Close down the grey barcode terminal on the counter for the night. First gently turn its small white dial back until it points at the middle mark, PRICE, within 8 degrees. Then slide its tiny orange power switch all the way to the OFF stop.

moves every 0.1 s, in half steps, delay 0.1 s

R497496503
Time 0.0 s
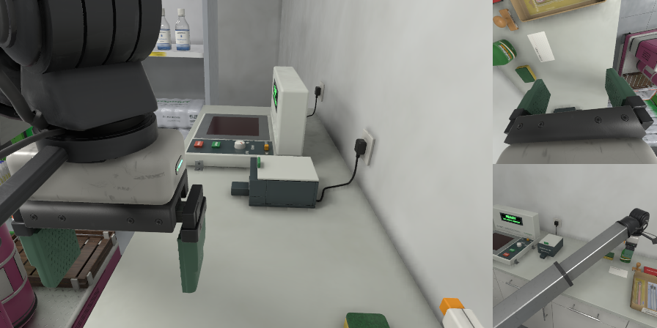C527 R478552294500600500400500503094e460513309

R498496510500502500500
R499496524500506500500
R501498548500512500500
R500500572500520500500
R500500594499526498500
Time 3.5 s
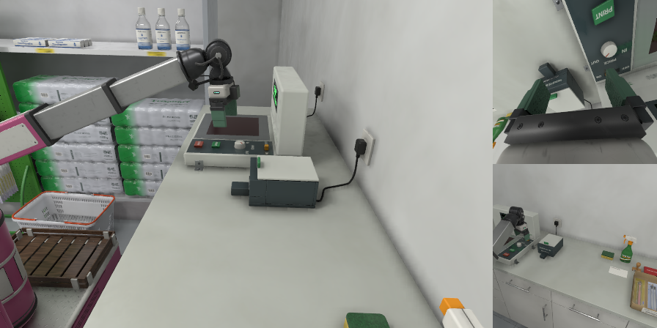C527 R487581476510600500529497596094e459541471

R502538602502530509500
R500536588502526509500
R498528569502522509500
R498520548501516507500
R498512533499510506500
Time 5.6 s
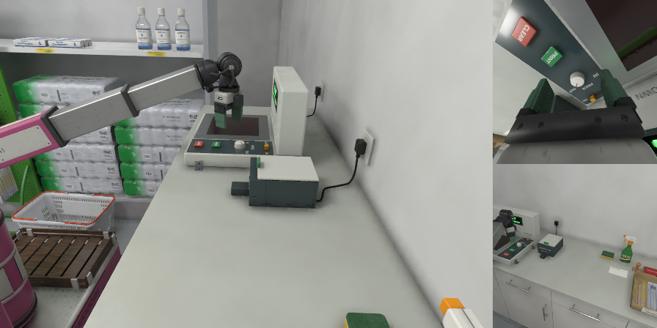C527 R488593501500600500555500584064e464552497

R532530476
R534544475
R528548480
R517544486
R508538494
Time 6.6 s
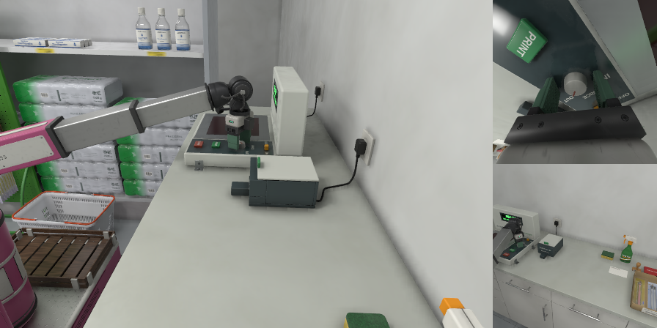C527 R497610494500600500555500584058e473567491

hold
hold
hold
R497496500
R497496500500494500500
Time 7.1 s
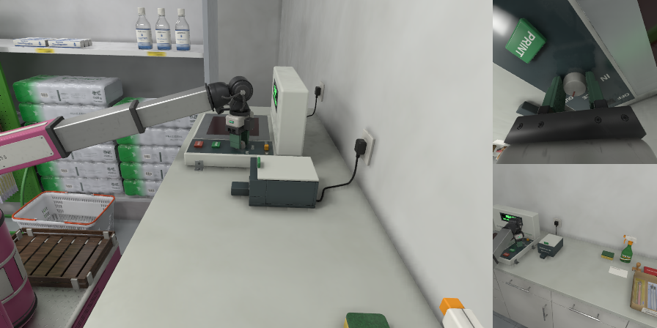C527 R497610494500600500555500584036e473567491

R497496500500488500497
R497496500500478500500
R497496500500468500500
R497496500500462500500
R497496500500460500500
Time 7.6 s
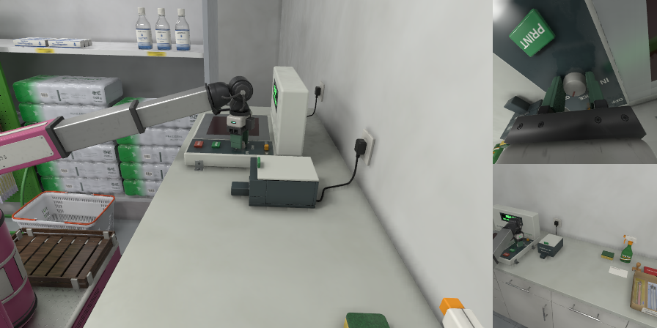C527 R497610494500600500538500593036e473567491

R497496500500460500500
R497496500500462500500
R498496501500462500500
R498496501500460500500
R498496501500460500500
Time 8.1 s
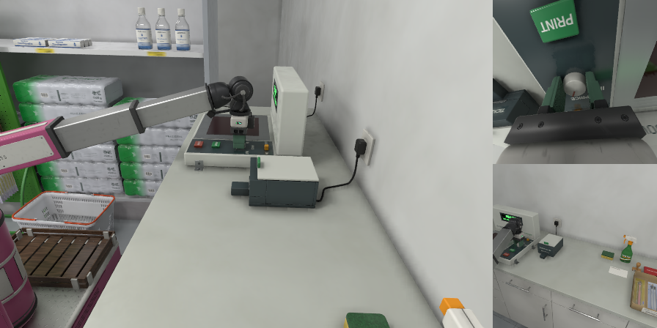C527 R497610494500600500503500600036e473567491

R498496501500462500500
R498496501500464500500
R498496501500466500500
R498496501500472500500
R497496503500482500500
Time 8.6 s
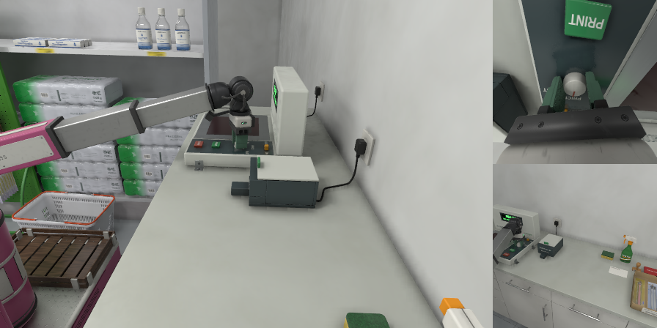C527 R497610494500600500469500595036e473567491

R497496503500492500500
hold
hold
R497496503500500500522
hold
hold
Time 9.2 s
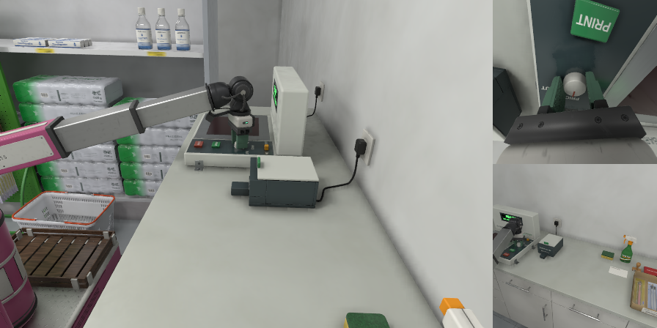C527 R497610494500600500463500593036e473567491

hold
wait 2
R500490500
R502478499
R510466500502504496500
R523458499504512489500
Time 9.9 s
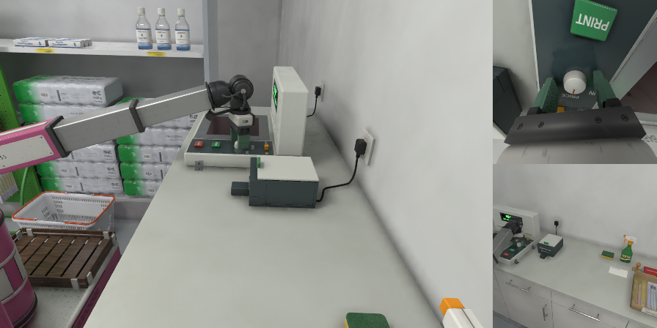C527 R497608494499600500464500593058e473565491

R532460497506520482500
R533470496507524476500
R534484498505526475500
R534492498504528473500
R537496495504528473474
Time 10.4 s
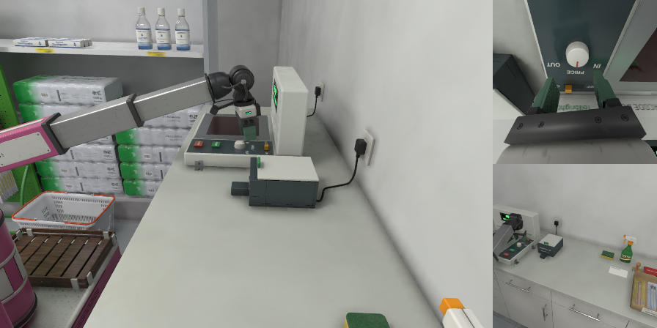C527 R507600493519598503483500599058e473559488

R542500494501526473500
R546512493501522479500
R549528496501514486500
R540532495499506493500
R524528498499502496500
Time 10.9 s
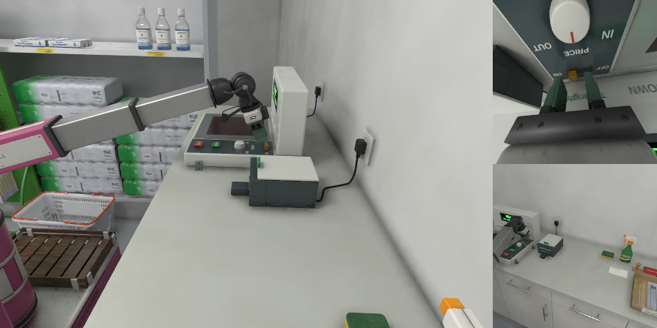C527 R518604491536593500502500600032e476565488

R511516504
R501504514500500500500
R499496524
R499496530
R499496530
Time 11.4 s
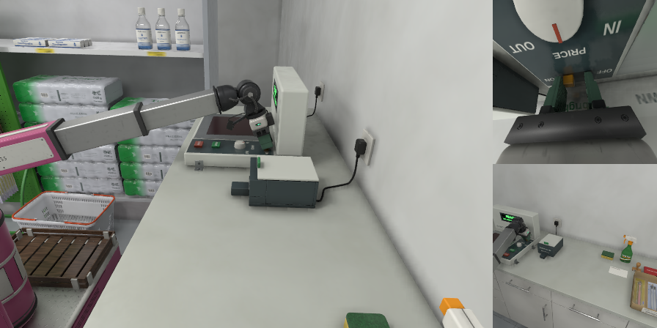C527 R522608493537593499503500600032e479569491

R499496527
R499496521
R498496517
R499496511
hold
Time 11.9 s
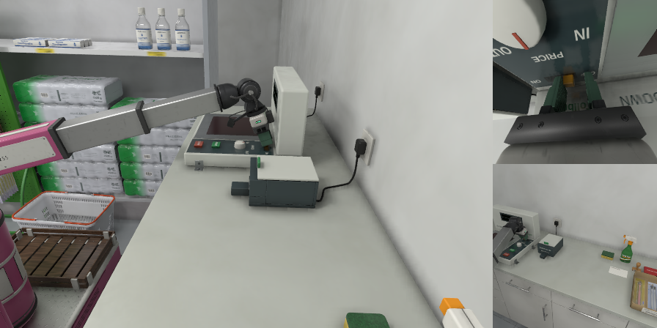C527 R522608499537593499503500600033e479569496

hold
hold
R494488502
R487476497
R471454496
R455440496500500503540
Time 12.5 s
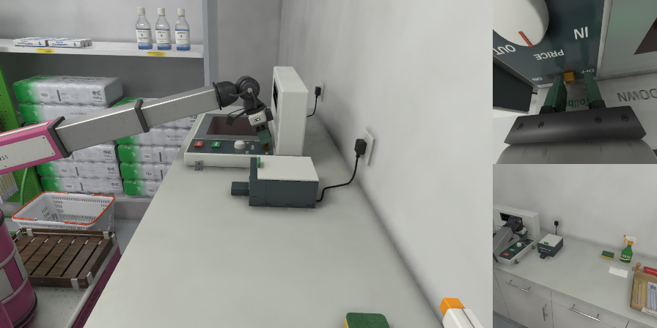C527 R520606499537593499503500600032e478567496

R437436495500500513540
R422436494501500523540
R411444493500500526523
R406452492500500526500
R410464489501500520500
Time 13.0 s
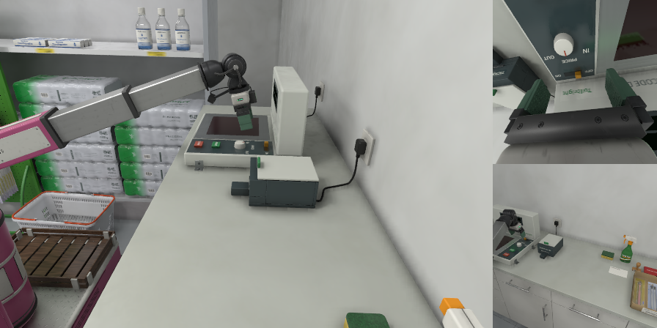C527 R501590497522597499503500600094e468552494

R420474488500500513500
R441484491501500507500
R465490495
R485494497
hold
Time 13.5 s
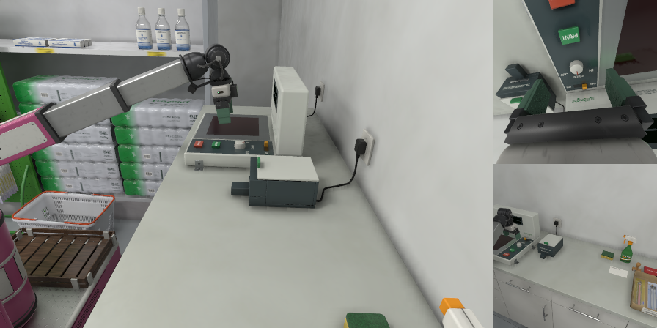C527 R486586495514599500503500600094e456546491

hold
hold
R497496503
hold
hold
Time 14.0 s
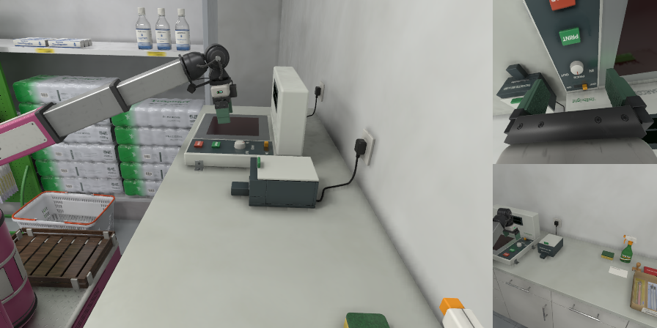C527 R485585495514599500503500600094e455546491

hold
hold
hold
hold
hold
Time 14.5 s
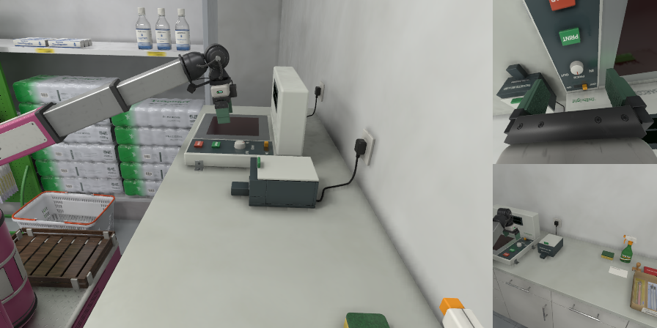C527 R485585495514599500503500600094e455546491

done
